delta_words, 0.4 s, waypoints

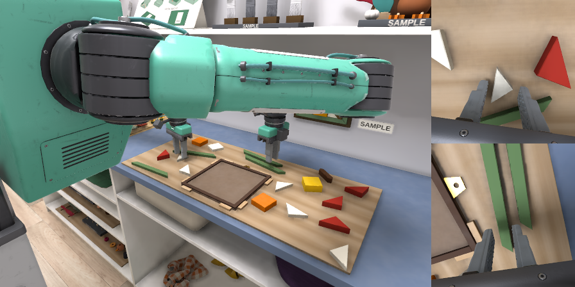R 188 426 828, 0 100 0, 75 0 66, 25. L -145 449 922, 0 100 0, -63 0 78, 41. Base. Camera 484, -1 41 91, 100 2 0

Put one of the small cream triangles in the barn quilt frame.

R right 0 L right 1 down 13 away 1 tipaway 0 B500500500
